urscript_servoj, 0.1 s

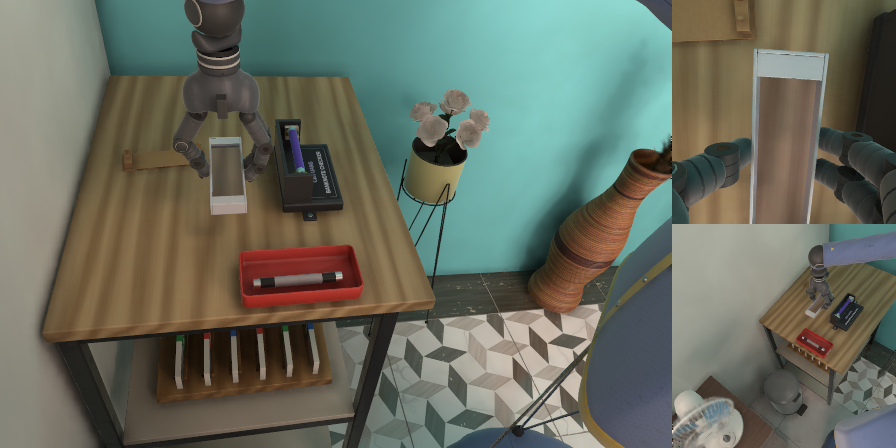R joints 113 6 -113 88 -71 24 -53, 785 114 76, -1 -1 -100, -72 -70 1, 49, tips 0 -36 176, 15 35 177, -15 35 177. Torso joints 555. Base. Camera 297 619 616, 34 -64 -69, -83 -55 10
servoj([1.9749, 0.1041, -1.9780, 1.5328, -1.2318, 0.4210, -0.9240])
rq_move(173)
set_thumb([0.000, -0.036, 0.176])
set_index([0.015, 0.035, 0.177])
set_middle([-0.015, 0.035, 0.177])
set_torso([0.555])
set_base([0.000, 0.000, 0.0000])

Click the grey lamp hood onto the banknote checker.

servoj([2.0580, 0.1324, -2.0380, 1.5697, -1.2213, 0.5373, -0.9425])
rq_move(197)
set_thumb([0.000, -0.008, 0.166])
set_index([0.015, 0.014, 0.172])
set_middle([-0.015, 0.012, 0.172])
set_base([0.000, 0.000, 0.0004])
